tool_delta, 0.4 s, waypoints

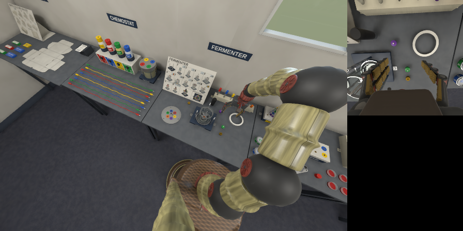R 435 810 416, -2 100 0, 90 1 -43, 100. Base. Camera 1722, 0 90 44, 100 0 0

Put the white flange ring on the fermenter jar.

R547596589499500499532 B500500500
